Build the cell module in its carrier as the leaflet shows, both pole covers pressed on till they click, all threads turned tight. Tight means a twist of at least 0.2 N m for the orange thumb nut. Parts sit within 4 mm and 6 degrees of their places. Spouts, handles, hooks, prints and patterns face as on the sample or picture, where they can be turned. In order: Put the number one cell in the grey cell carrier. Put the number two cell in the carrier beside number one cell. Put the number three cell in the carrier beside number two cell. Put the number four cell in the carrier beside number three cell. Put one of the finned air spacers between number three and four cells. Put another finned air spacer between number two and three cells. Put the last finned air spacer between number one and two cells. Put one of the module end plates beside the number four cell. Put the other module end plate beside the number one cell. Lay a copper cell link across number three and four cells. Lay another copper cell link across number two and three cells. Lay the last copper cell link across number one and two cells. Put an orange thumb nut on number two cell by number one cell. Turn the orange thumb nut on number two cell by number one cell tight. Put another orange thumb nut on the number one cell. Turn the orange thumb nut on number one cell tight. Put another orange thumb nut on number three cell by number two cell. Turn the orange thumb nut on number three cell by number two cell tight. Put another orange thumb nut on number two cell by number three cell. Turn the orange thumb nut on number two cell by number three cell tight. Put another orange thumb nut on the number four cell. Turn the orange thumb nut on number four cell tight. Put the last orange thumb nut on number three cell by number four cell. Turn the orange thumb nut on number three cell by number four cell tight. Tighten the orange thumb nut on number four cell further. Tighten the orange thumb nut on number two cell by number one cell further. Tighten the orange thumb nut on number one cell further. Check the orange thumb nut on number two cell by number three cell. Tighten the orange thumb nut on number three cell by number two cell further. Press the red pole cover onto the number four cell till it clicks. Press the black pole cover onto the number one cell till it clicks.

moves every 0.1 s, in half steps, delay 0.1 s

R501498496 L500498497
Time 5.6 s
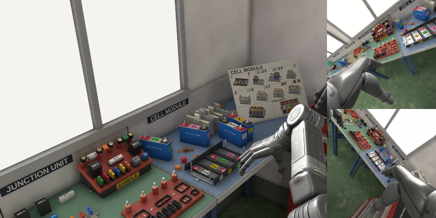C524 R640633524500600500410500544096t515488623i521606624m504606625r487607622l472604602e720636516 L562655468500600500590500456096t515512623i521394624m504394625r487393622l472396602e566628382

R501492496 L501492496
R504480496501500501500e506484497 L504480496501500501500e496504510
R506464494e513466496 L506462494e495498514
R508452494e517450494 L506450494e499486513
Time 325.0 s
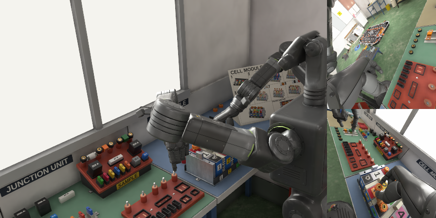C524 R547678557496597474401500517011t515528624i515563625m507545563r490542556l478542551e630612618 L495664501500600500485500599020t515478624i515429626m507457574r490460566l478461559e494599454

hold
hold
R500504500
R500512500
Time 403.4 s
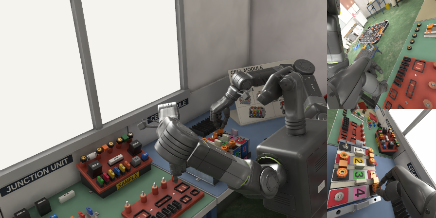C524 R550680594500600500400500495000t514535624i516558625m506543575r490540566l479539560e647634623 L495676502500600500485500599020t515478624i515429626m507457574r490460566l478461559e499616453

R501510499499602499500t503500500e450432463
R501510499499612499500e428424451
R503510497501620499500i499503501e408424441
R501510499501622499500t503501500e395434435
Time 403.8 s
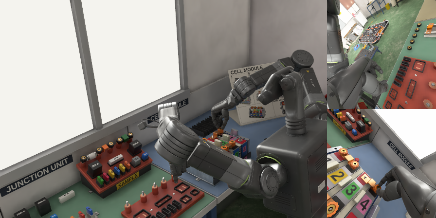C524 R550680594500600499420500561000t515535624i516558625m506543575r490540566l479539560e640620616 L495676502500600500485500599020t515478624i515429626m507457574r490460566l478461559e499615453

R501510499500622497500i499503501e393450433
R503510500500620497500e397466435
R503510500500620497500e402484441
R504510498499622499500e409496448
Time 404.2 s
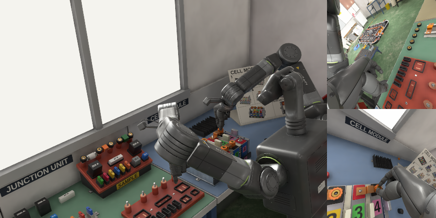C524 R549680594499600500491500600000t517536624i516558626m506543575r490540566l479539560e620609603 L495677501500600500485500599020t515478624i515429626m507457574r490460566l478461559e499616453

R504510498499622499500e420502452
R504510498499622499500t499500500e429508460
R503504497499592499500e451510474
R503496497499546499500t498499500i500502500
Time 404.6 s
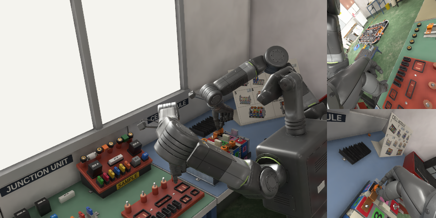C524 R550680594500600500568500574000t517536624i516559626m506543575r490540566l479539560e605609593 L494677502500600500485500599020t515478624i515429626m507457574r490460566l478461559e499615453

R504492498500488500500
R504492498499436501500i500500499
R504494498499402501500i500499499e551494533
R504496498500390500500i500498500
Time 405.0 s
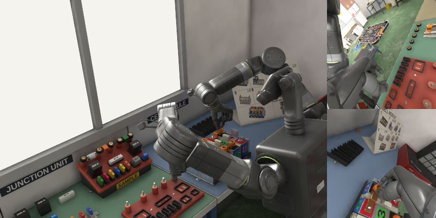C524 R549679594500600500569500573002t515535624i516560626m506543575r490540566l479539560e605608592 L494677502500600500485500599020t515478624i515429626m507457574r490460566l478461559e499615453

R503498500500390500500
R501498501499392501500
R501500501499390501500e585520555
R503500500500392500500
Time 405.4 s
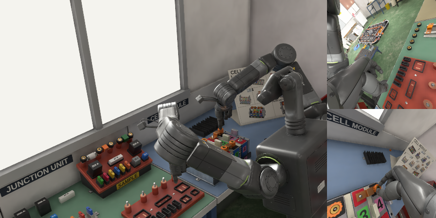C524 R550679594500600499499501600001t515535624i516558626m506543575r490540566l479539560e618609602 L495677502500600500485500599020t515478624i515429626m507457574r490460566l478461559e499615453

R504498498501392501500
R504498498499392501500e591562560
R504498501499390501500
R503498503500392500500
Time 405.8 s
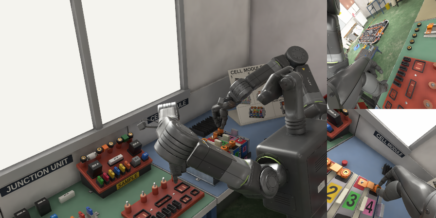C524 R550679593501600500431501572001t515535624i516558626m506543575r490540566l479539560e636618614 L495677502500600500485500599020t515478624i515429626m507457574r490460566l478461559e499615453

R503500500500398500500e553568540
R503500500499402501500e535554526
R501498499499406501500
R501498501500404500500
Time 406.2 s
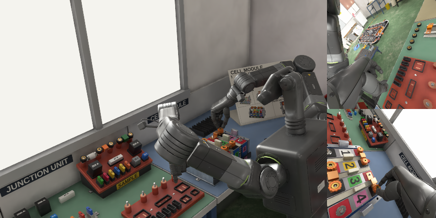C524 R550679593501600500400501509001t515535624i516558626m506543575r490540566l479539560e647631621 L495676502500600500485500599020t515478624i515429626m507457574r490460566l478461559e499615453

R500498500500402500500
R501500501500396500500e456550519
R501500499500392500500
R501498499499390501500
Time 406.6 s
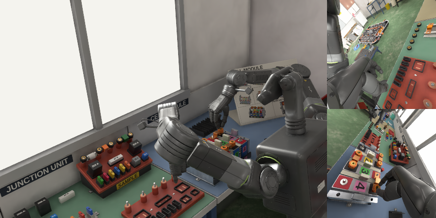C524 R550679594501600500417501445001t515535624i516558626m506543575r490540566l479539560e643642626 L495677502500600500485500599020t515478624i515429626m507457574r490460566l478461559e499615453

R501500499499388501500e408524498
R501498499501390501500
R501498499501388501500
R503498497500390500500e395508473
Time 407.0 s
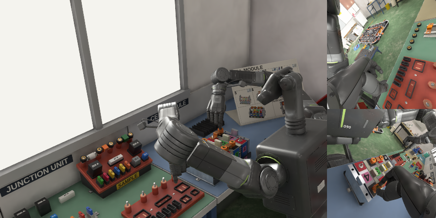C524 R550679594500600500478500402001t515535624i516558626m506543575r490540566l479539560e626647626 L495677502500600500485500599020t515478624i515429626m507457574r490460566l478461559e499615453

R501500499500394500500
R501498499503426500500
hold
R504498501503494500500
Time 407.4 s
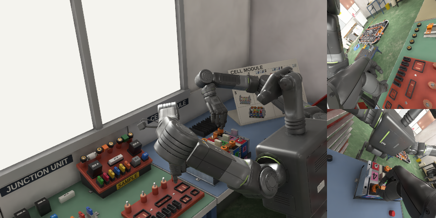C524 R549679593500600499544499410001t515535624i516558626m506543575r490540566l479539560e609649621 L494677502500600500485500599020t515478624i515429626m507457574r490460566l478461559e499615453

hold
hold
hold
R503508500
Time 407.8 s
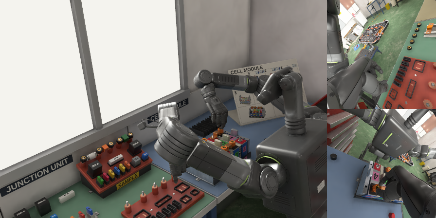C524 R550679594500600500547500412001t515535624i516558626m506543575r490540566l479539560e608649621 L495677502500600500485500599020t515478624i515429626m507457574r490460566l478461559e499615453

R503516500500508500500
R503514500500546500500e536502517
R501510501500590500500e577500529
R502510504500616500500e601494532
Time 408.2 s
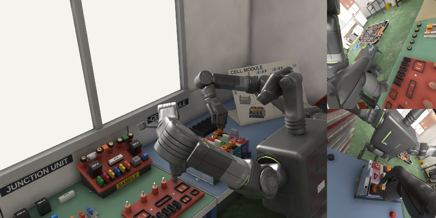C524 R550680593500600500537500407001t515534624i516557625m506543575r490540566l479539560e610649622 L495677501500600500485500599020t515478624i515429626m507457574r490460566l478461559e499615453

R502510504500620500500t500501500i500501500e610496527
R503510503500622500500i500501500e611486517
R503510503500620500500t500501500e604480507
R504510501500614500500i499502501e589470497
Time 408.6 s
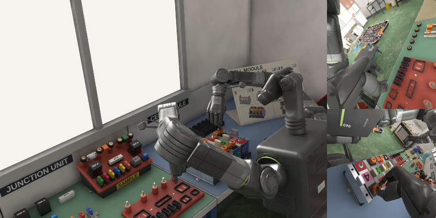C524 R550680593500600500459500409001t515535624i516558625m506543575r490540566l479539560e631647627 L495677502500600500485500599020t515478624i515429626m507457574r490460566l478461559e499616453

R503510500500610500500e572454486
R503510500500604500500t501501500e560440478
R503510500500600500500t501502500e540436474
R503510500500598500500e518434471
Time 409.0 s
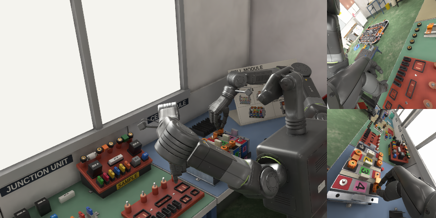C524 R550680594500600500407500462001t514535624i516557625m506543575r490540566l479539560e646638625 L495677502500600500485500599020t515478624i515429626m507457574r490460566l478461559e498616453

R504510498500596500500t502502500e495432466
R503510497499596499500e474430463
R501510499499602499500i499503500e452428457
R501510499499610499500e429424447
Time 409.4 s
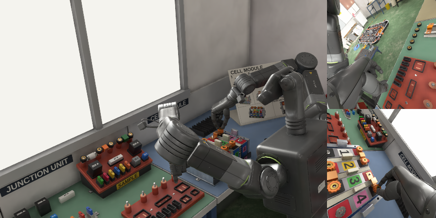C524 R550680594500600500404500527000t514536625i516558626m506543575r490540566l479539560e646624618 L495677502500600500485500599020t515478624i515429626m507457574r490460566l478461559e499616453

R501510499501616499500e410426438
R501508499501620499500t503500500e397434432
R501508499501620499500e393450428
R501508499499622499500e394466429
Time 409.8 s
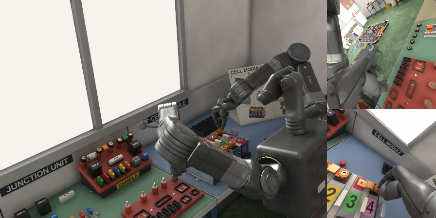C524 R550680594500600500450500586000t514536624i516559625m506543575r490540566l479539560e631610607 L495676502500600500485500599020t515478624i515429626m507457574r490460566l478461559e499615453

R501508499499622499500t504499500e397498453
R501508499499620499500e404516470
R503508500500620497500
R503508500500620500500i500500501
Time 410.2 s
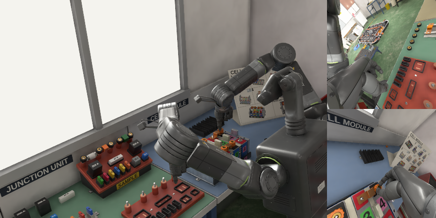C524 R550680594499600500530501595001t517536624i516560625m506543575r490540566l479539560e612607596 L494677501500600500485500599020t515478624i515429626m507457574r490460566l478461559e499616453

R503504497500594500500t500499500
R503494497499546499500
R504492498499488499500t499500500i500499500
R504492498499436501500t498500500e533486508
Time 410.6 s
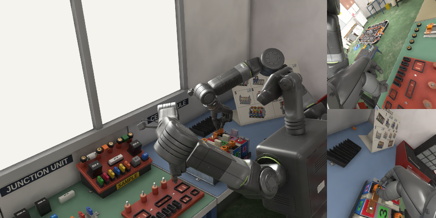C524 R549680594500600500579500561002t517535624i516560626m506543575r490540566l479539560e602610593 L494677502500600500485500599020t515478624i515429626m507457574r490460566l478461559e499615453

R504496498499402501500e551490527
R504498498500390500500
R503498500500390500500i500499499
R501498501500390503500
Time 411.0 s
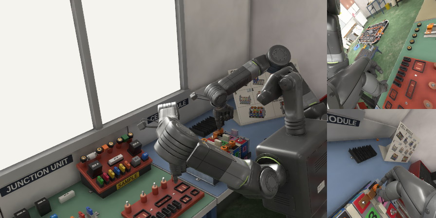C524 R550679593500600500534500594001t515535624i516559626m506543575r490540566l479539560e611609597 L495676501500600500485500599020t515478624i515429626m507457574r490460566l478461559e499615453

R501498501499390501500e586524556
R503498500500392500500
R503498500500392500500
R503498500500390500500e589560559
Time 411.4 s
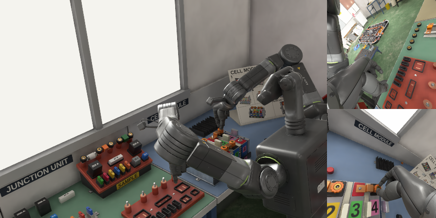C524 R550679594500600499460501592001t515535624i516558625m506543575r490540566l479539560e627613608 L495677502500600500485500599020t515478624i515429626m507457574r490460566l478461559e499616453

R504500501499392501500
R504500501499394501500
R503500500499398501500
R501498501500402500500e533556527
